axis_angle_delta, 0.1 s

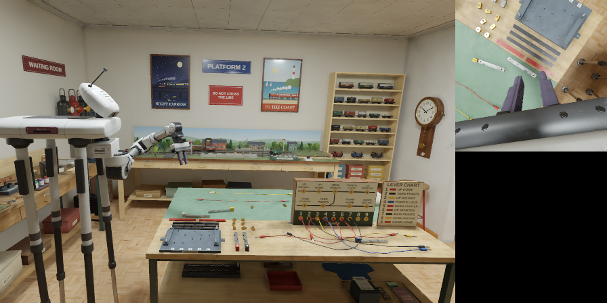R 618 49 376, 21 -28 -94, -82 -57 -1, 26. Base. Camera 579 -1531 766, 19 96 -20, 98 -19 3

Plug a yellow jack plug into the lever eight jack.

position: 0.0 0.0 0.0
base: 1.2 4.1 -0.1
